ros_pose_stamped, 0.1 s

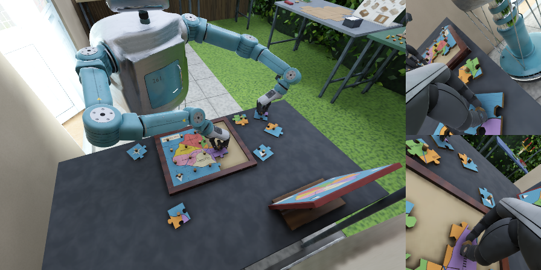R 513 -40 40, 1 -2 -100, 72 69 -1, 1, tips 15 34 124, 16 57 125, 6 44 68. L 530 300 27, 0 0 -100, 46 89 0, 2, tips 15 -33 125, 16 -55 126, 7 -43 73. Base. Camera 796 -450 677, -45 49 -75, 74 67 -1
right_pose: {position: {x: 0.5135, y: -0.0396, z: 0.0403}, orientation: {x: 0.392, y: 0.920, z: -0.008, w: 0.009}}
right_gripper: {position: 0.0010}
right_thumb: {thumb_x: 0.0152, thumb_y: 0.0345, thumb_z: 0.1243}
right_index: {index_x: 0.0159, index_y: 0.0571, index_z: 0.1254}
right_middle: {middle_x: 0.0064, middle_y: 0.0439, middle_z: 0.0680}
left_pose: {position: {x: 0.5303, y: 0.2999, z: 0.0270}, orientation: {x: -0.234, y: -0.972, z: -0.001, w: 0.000}}
left_gripper: {position: 0.0016}
left_thumb: {thumb_x: 0.0151, thumb_y: -0.0327, thumb_z: 0.1248}
left_index: {index_x: 0.0160, index_y: -0.0553, index_z: 0.1259}
left_middle: {middle_x: 0.0066, middle_y: -0.0432, middle_z: 0.0732}
base: {forward: 0.0000, left: 0.0000, turn_left: 0.000}

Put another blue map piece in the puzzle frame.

right_pose: {position: {x: 0.5135, y: -0.0397, z: 0.0399}, orientation: {x: 0.392, y: 0.920, z: -0.007, w: 0.010}}
right_gripper: {position: 0.0000}
right_thumb: {thumb_x: 0.0159, thumb_y: 0.0391, thumb_z: 0.1230}
right_index: {index_x: 0.0169, index_y: 0.0530, index_z: 0.1242}
right_middle: {middle_x: 0.0063, middle_y: 0.0438, middle_z: 0.0686}
left_pose: {position: {x: 0.5303, y: 0.3001, z: 0.0263}, orientation: {x: -0.234, y: -0.972, z: -0.001, w: 0.000}}
left_gripper: {position: 0.0000}
left_thumb: {thumb_x: 0.0152, thumb_y: -0.0369, thumb_z: 0.1238}
left_index: {index_x: 0.0164, index_y: -0.0512, index_z: 0.1245}
left_middle: {middle_x: 0.0066, middle_y: -0.0432, middle_z: 0.0695}
base: {forward: 0.0002, left: 0.0001, turn_left: 0.000}
